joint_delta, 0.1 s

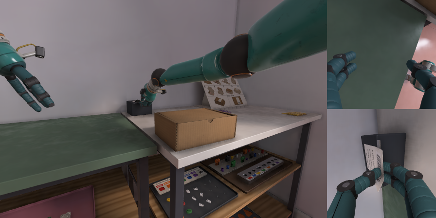R joints 96 48 -64 45 -130 29 38, 876 -299 862, 87 1 -50, -50 0 -87, 0, tips 0 -8 145, 12 5 146, -12 5 145. L joints 122 51 -92 65 -52 66 -124, 641 60 904, 1 -47 -88, -92 -35 17, 92, tips 0 55 145, 12 -53 147, -12 -54 146. Torso joints 375. Base. Camera 176 -44 954, 86 -47 -18, -48 -88 0

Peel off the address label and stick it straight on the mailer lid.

R497505501512494504508500t500509496i500493497m500496499 L500500500501500500500501t500499500i500500500m500500500 B500500500
